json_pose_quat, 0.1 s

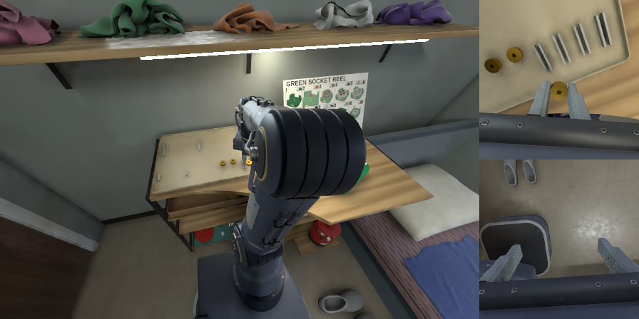R 328 -349 842, 0 0 -100, 0 -100 0, 110. L 105 479 849, 0 0 -100, 88 -47 0, 24. Base. Head 78 47. Camera -13 78 1309, 14 67 -73, 98 -20 0
{"right": {"position": [0.328, -0.349, 0.842], "rotation": [0.000, -1.000, 0.000, 0.001], "gripper": 0.110}, "left": {"position": [0.105, 0.479, 0.849], "rotation": [0.002, -0.857, -0.516, 0.002], "gripper": 0.024}, "base": [0.000, 0.000, 0.000], "head": [1.370, 0.821]}

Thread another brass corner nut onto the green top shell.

{"right": {"position": [0.328, -0.348, 0.842]}, "left": {"position": [0.156, 0.462, 0.859], "rotation": [-0.001, -0.833, -0.553, -0.001], "gripper": 0.000}, "head": [1.369, 0.821]}
